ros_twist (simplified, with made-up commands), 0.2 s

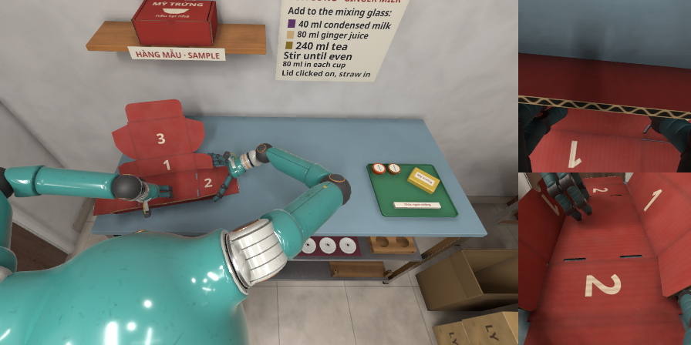R 471 -164 30, 5 90 -44, 100 -5 0, 126, tips 0 -101 127, 12 102 129, -12 74 145. L 441 39 22, 43 -7 -90, 4 100 -6, 75, tips 0 47 146, 12 -46 147, -12 -45 146. Base. Camera -121 -193 833, 57 -16 -80, -24 -97 2

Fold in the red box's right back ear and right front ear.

right_twist: {linear: {x: 0.002, y: 0.008, z: 0.014}, angular: {x: 0.00, y: 0.00, z: 0.00}}
right_gripper: {position: 0.126}
right_thumb: {thumb_x: 0.000, thumb_y: 0.078, thumb_z: 0.039}
right_index: {index_x: 0.000, index_y: -0.063, index_z: 0.038}
right_middle: {middle_x: 0.000, middle_y: -0.088, middle_z: 0.019}
left_twist: {linear: {x: 0.000, y: 0.000, z: 0.000}, angular: {x: 0.00, y: 0.00, z: 0.00}}
left_gripper: {position: 0.060}
left_thumb: {thumb_x: 0.000, thumb_y: 0.000, thumb_z: 0.000}
left_index: {index_x: 0.000, index_y: 0.000, index_z: 0.000}
left_middle: {middle_x: 0.000, middle_y: 0.000, middle_z: 0.000}
cmd_vel: {linear: {x: 0.000, y: 0.000}, angular: {z: 0.00}}
